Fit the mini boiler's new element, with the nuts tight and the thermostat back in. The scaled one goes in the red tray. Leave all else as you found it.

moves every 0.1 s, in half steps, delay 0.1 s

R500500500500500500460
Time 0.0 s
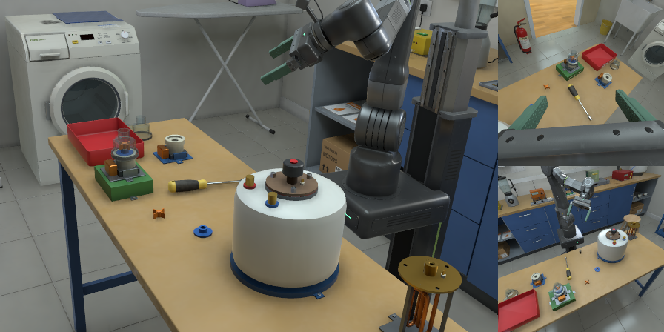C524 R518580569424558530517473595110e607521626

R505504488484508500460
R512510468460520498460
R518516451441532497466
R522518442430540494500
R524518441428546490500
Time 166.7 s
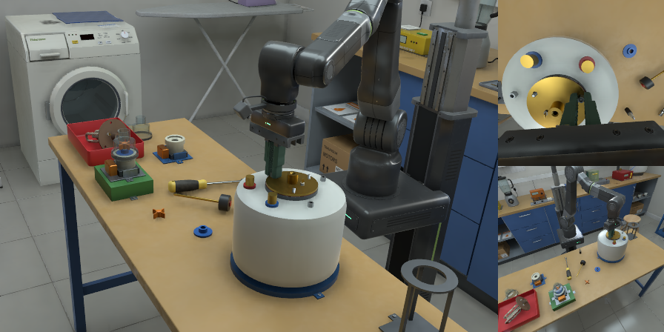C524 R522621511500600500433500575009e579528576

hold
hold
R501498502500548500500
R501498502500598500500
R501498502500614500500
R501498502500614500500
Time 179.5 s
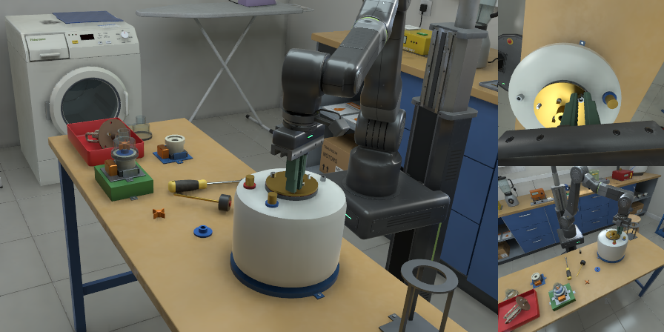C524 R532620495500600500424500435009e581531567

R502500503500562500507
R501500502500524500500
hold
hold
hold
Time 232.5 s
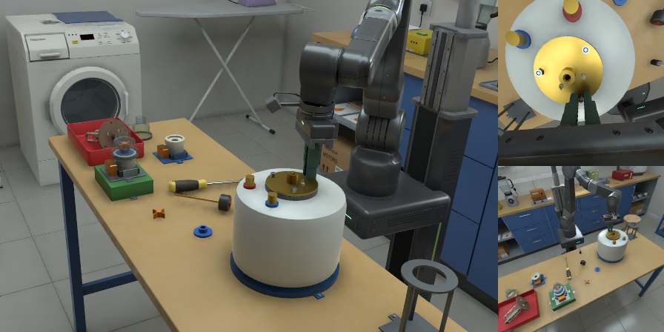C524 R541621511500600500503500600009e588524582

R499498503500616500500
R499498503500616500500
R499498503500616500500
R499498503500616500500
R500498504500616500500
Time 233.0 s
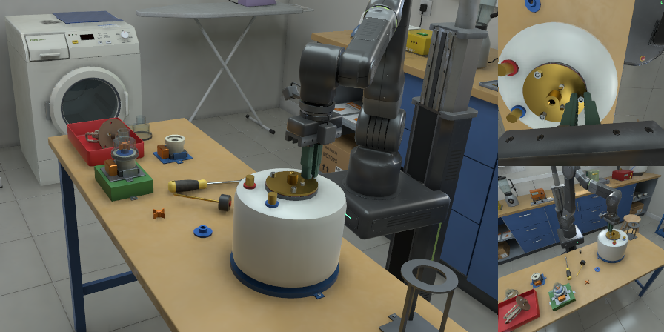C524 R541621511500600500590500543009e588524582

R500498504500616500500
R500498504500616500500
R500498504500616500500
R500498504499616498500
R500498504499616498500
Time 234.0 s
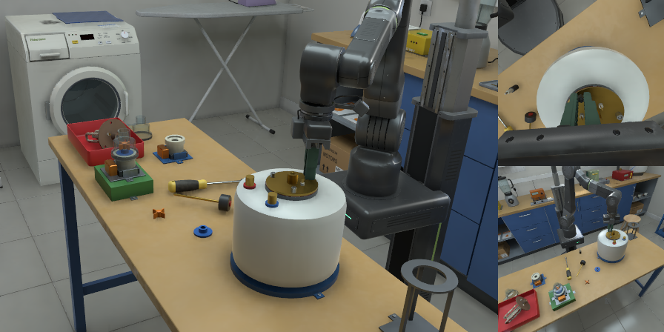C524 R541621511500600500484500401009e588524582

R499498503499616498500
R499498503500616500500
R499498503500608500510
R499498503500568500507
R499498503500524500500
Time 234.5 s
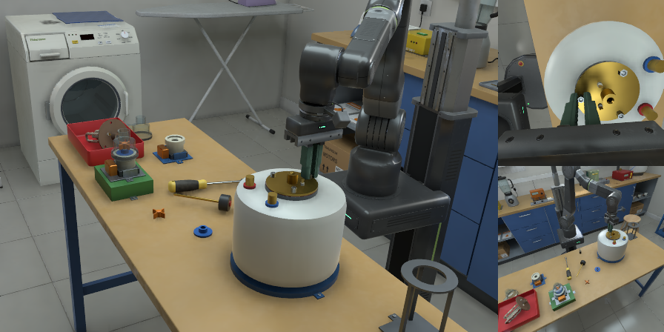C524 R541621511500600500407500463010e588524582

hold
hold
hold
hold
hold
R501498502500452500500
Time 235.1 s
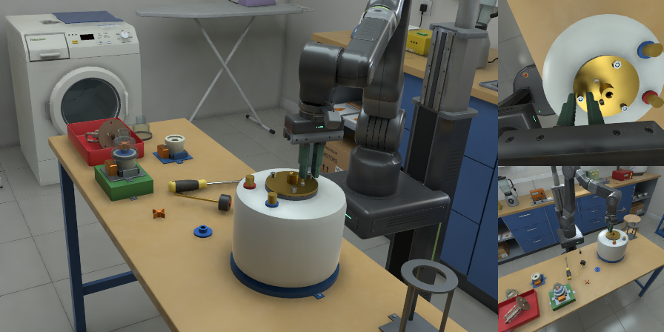C524 R541621511500600500406500467016e588524582

R501498502500404500500
R501500502500386500500
R501500502500384500500
R499498503500384500500
R499498503500384500500
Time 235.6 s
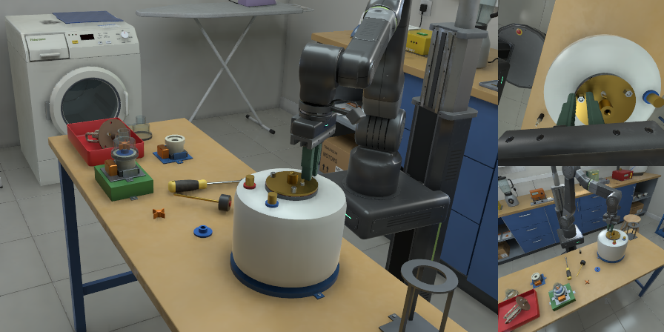C524 R541621511500600500467500405016e588525582

R501498502500384500500
R501500502500384500500
R501500502500384500500
R499500503500384500500
R499498503500384500500
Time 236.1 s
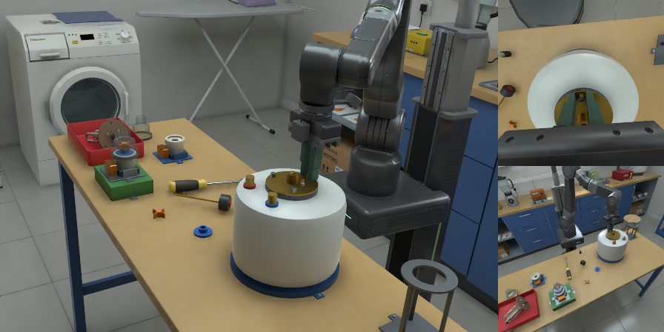C524 R541621511500600500569500428016e588525582

R501498502500384500500
R501498502500384500500
R501500502500384500500
R499500503500386500500
R499500503500386500500
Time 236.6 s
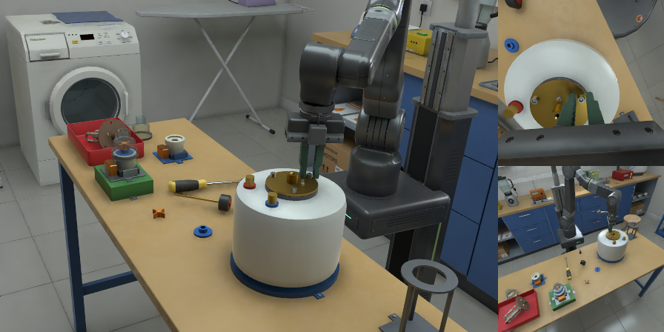C524 R541621511500600500596500528016e588525582

R501498502500384500500
R501498502500384500500
R501498502500384500500
R499500503500384500500
R501500502500384500500
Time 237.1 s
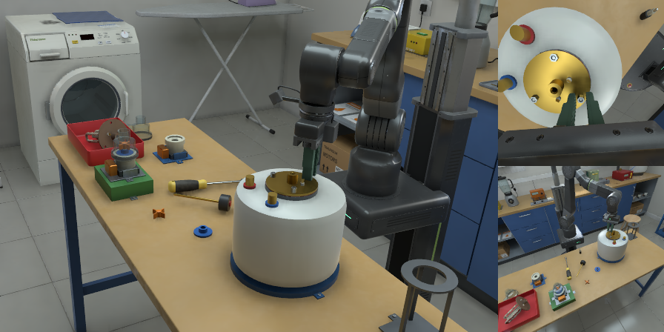C524 R541621511500600500520500598016e588525582

R501498502499384498500
R501498502499384498500
R499500503498392501484
R499500503498432501500
hold
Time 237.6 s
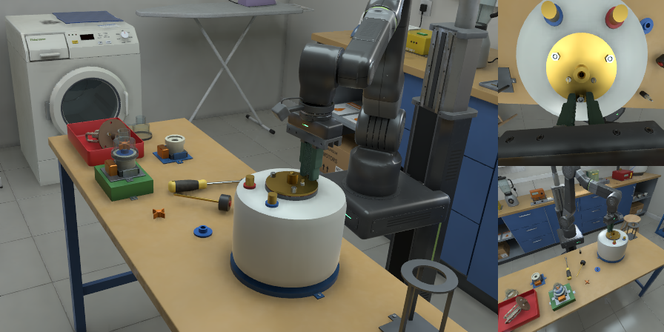C524 R541621511500600500427500568013e588525582

hold
hold
R499498503500500500500
hold
hold
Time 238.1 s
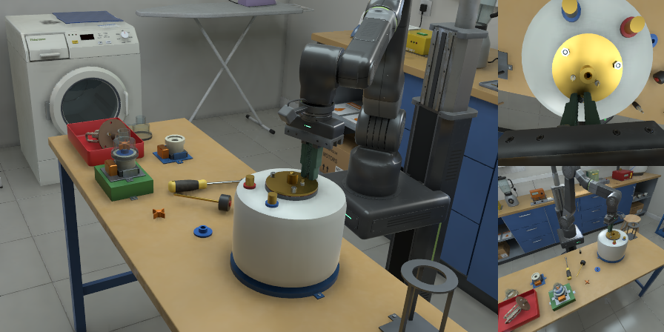C524 R541621511500600500424500565009e588525582

R499498503500548500500
R499498503500598500500
R499498503500614500500
R499498503500616500500
R499498503500616500500
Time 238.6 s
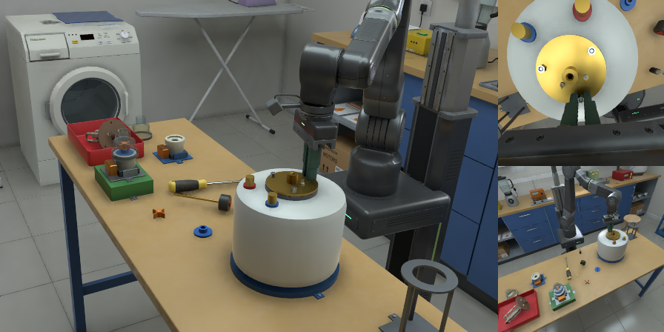C524 R541621511500600500493500600009e588525582

R499498503500616500500
R499498503500616500500
R499498503500616500500
R499498503500616500500
R499498503500616500500
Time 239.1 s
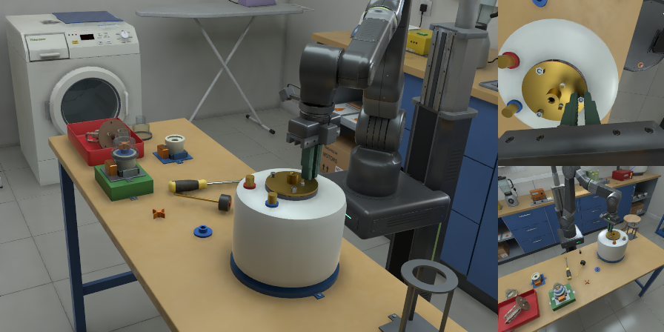C524 R541621511500600500585500552009e588525582

R499498503500614500500
R500496504500614500500
R500496504500616500500
R500496504500616500500
R500496504500616500500
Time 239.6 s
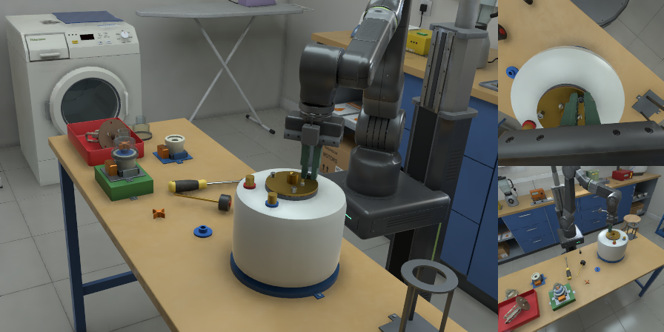C524 R541621511500600500586500449009e588525582

R500496504500616500500
R499496503500616500500
R499496503500616500500
R499496503500616500500
R499496503500612500500
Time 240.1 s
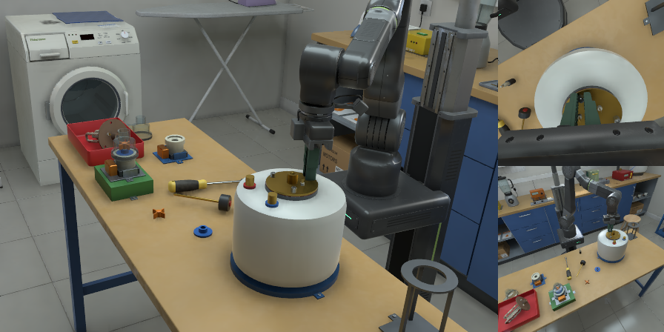C524 R541621511500600500494500400009e588525582

R499496503500600500500
R499496503500586500500
R499496503500578500500
R499496503500576500500
R499496503500578500500
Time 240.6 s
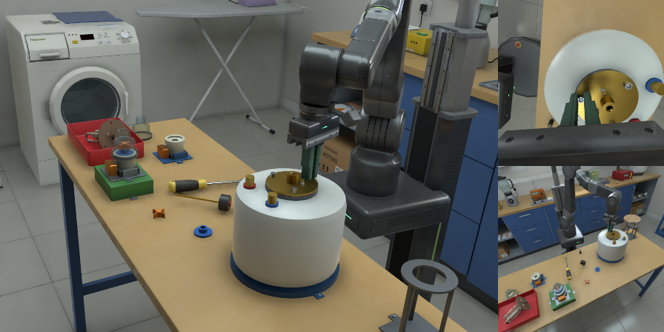C524 R541621511500600500423500436009e588525582

R499496503500572500500
R499496503500546500500
hold
hold
hold
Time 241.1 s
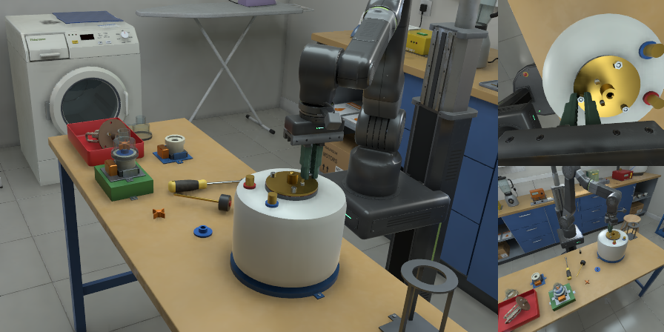C524 R541621512500600500406500466010e588525582

R501496502500502500510
R501496502500502500509
hold
R501496502498500501500
hold
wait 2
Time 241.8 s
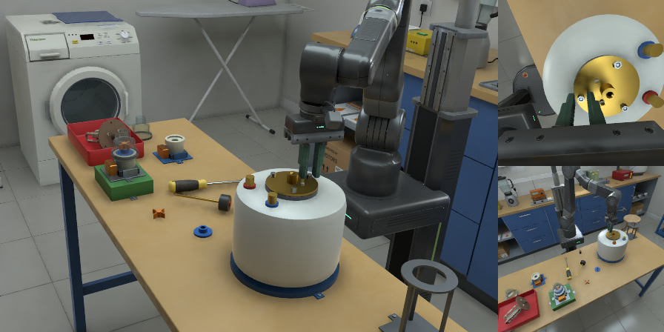C524 R541621511500600500406500467019e588524582

hold
R489482513505492504540
R472466527509478508540
R447470548516456516540
R426482565526438522540
R427488566531428522540
R436492561533422518526
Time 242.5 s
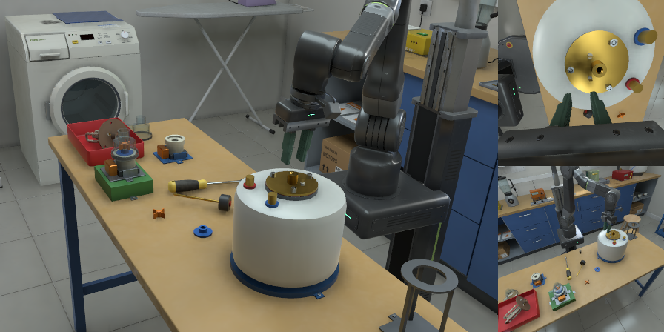C524 R528615522484598512425496434051e588524585

R445494556536420514500
R449494552536420512500
R454494549539422508500
R456496548544424505500
R457496545548426503500
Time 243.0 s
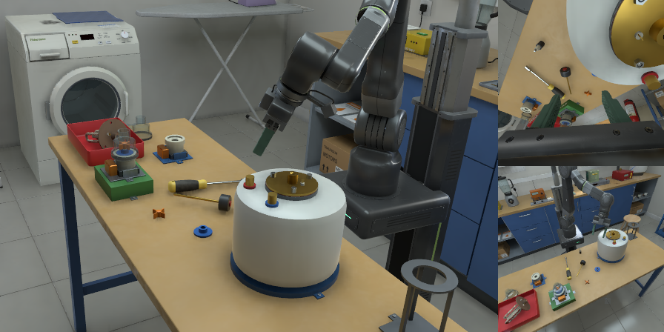C524 R514614537461589524489521403066e588523588

R458496544549428502500
R462498542551430501500
R465502540555430499500
R470508540555432496500
R473514538556434494500
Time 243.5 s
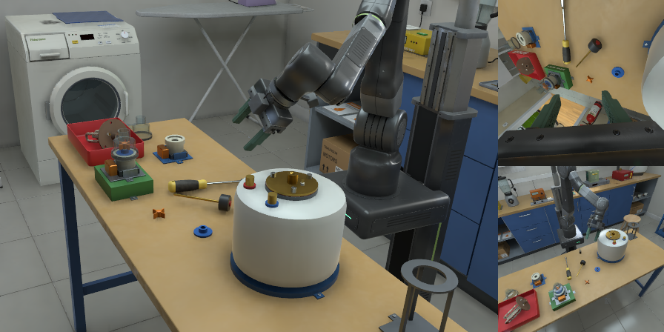C524 R503614548442575531547562437066e587523590

R476522534559436490500
R481528531560438489500
R486534528560438489500
R491540528559438487500
R495548524560440485500
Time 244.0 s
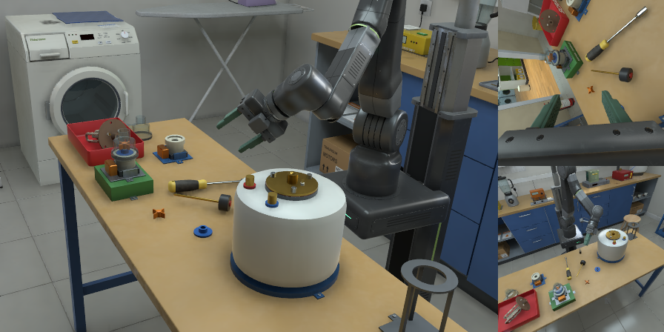C524 R498621556430564531570570514066e583523589

R498554522560442485500
R504560519558442485500
R507564517558442485500
R511570515557442484500
R514574513556446485500
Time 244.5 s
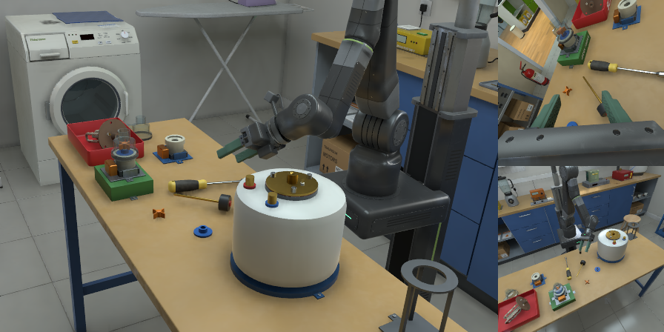C524 R498638561423559524550532580066e574527582

R514564508546454488500
R510546506534466490500
R505524504518482495500
hold
hold
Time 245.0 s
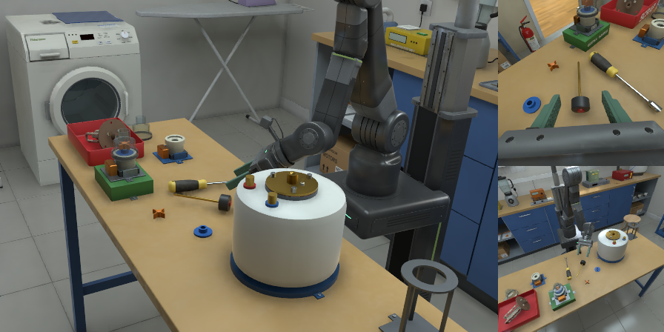C524 R501651563421559519523499597066e565531577

R503498501498500501500
hold
R500498500
R498502501
R488528500
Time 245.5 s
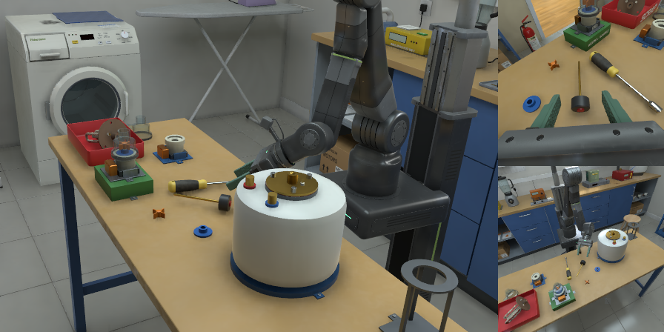C524 R501650563421559518523500597066e565531577

R479554500500502500500
R478560498
R487552501
R490544503
R492536502
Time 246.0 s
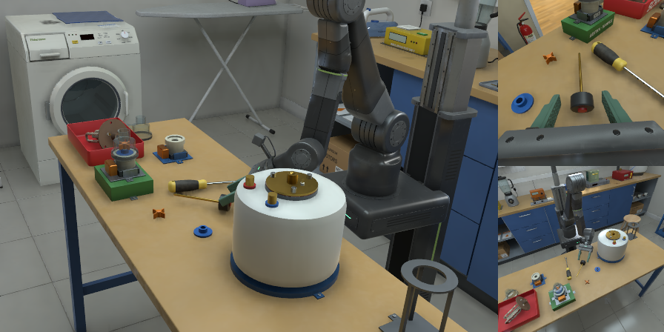C524 R496664563421559519523500597066e550542569

R497520502
R501506502
hold
R501500502500500500460
R501498502500500500460
R501498502500500500460
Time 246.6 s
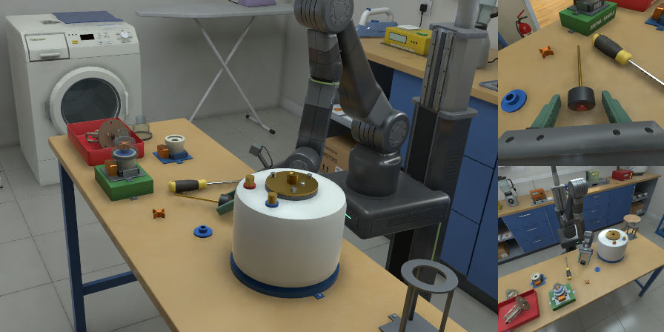C524 R495668563421559519524500597066e547544567

hold
R500500500500500500460
R500500500500500500490
R501500502500500500490
R501500502500500500490
hold
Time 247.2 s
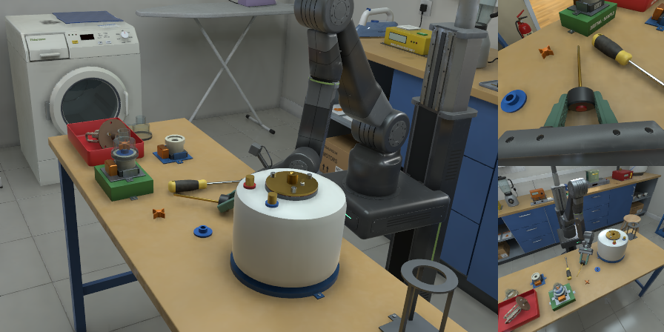C524 R495668563421559519524500597040e547544567

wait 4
R503468501
R502434499496502500500
R502408487480512502500
R503396473464524502500
R505386460451534502500
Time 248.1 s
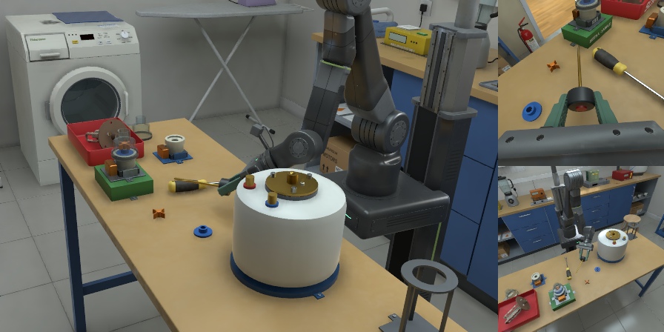C524 R495650560423561518532514594040e564531578

R506380453444538502500
R506378453443540500500
R506378453443544500500
R506378453442546498500
R508380452443546497500
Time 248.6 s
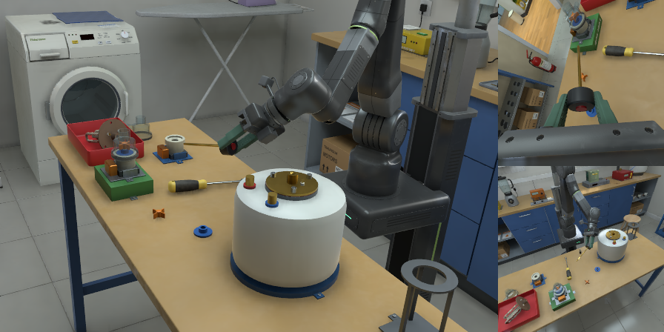C524 R497617547428569511562556555040e587522594

R511382450444546495500
R517386445442546491500
R529392438437544485500
R543402430432542481500
R563422424431538472500
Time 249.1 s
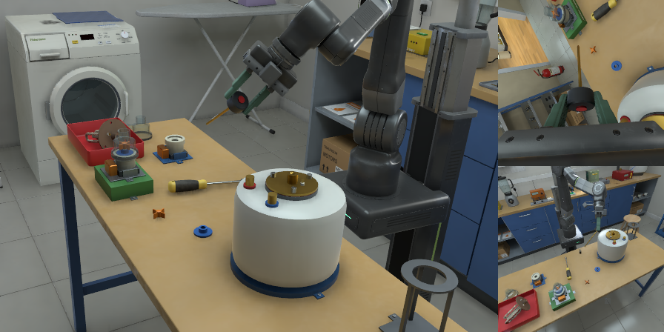C524 R504587530439579496579560488040e595520602

R579442416430532466500
R592462414433522462500
R595478417436516460500
R581494432448510465500
R560506452463506475500
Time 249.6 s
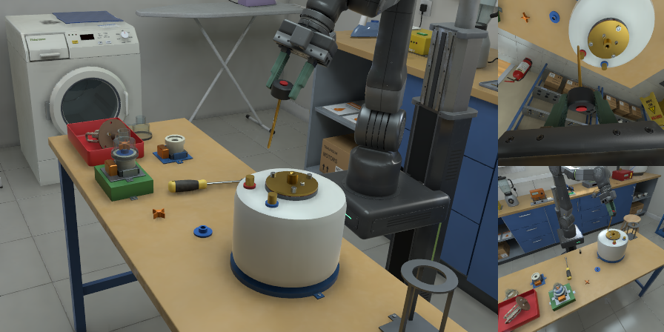C524 R527577508463583458585511448040e599520609

R532522475480504486500
R509532492493502495500
R500524500
R499508503
R499500503500500500500
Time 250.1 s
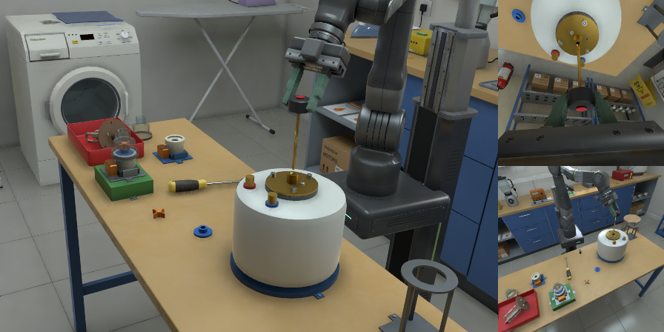C524 R531582505468581451584501445040e599520610

hold
R500502500
R501508502
R501514502
R498518501
R498518501
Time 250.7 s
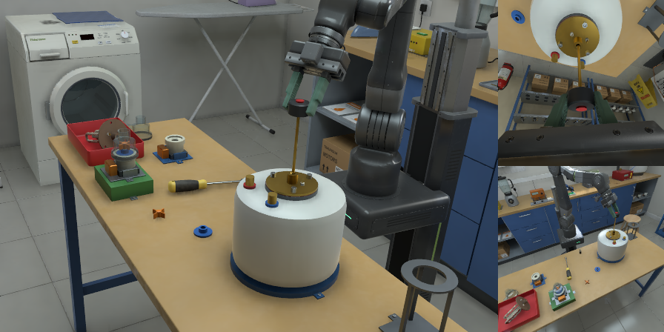C524 R531585504468581451584501446040e599520609

R501512502
R501502502
hold
hold
R500530500
R500560500
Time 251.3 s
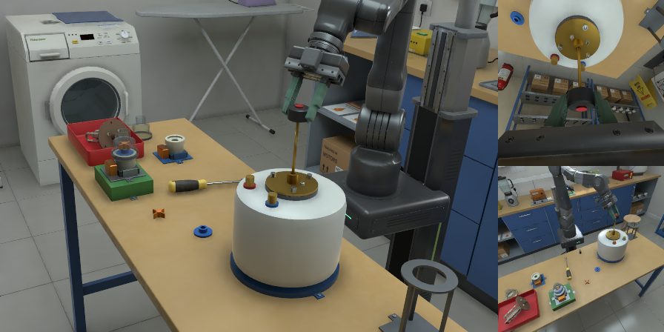C524 R531587504467581451584501445040e599520608

R501578502
R499580503
R499578503
R501570502
R501550502
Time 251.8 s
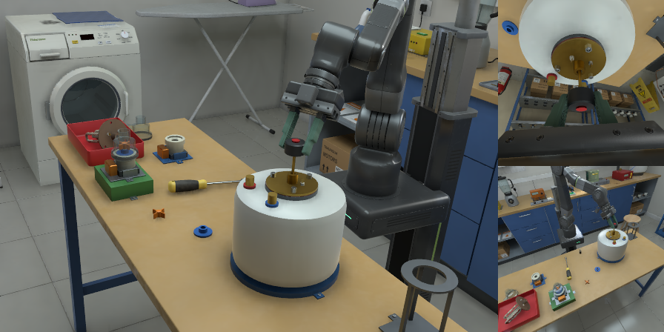C524 R531608504468581451584501446040e596520601

R501530502
R501520502
R501518502
R499512503
hold
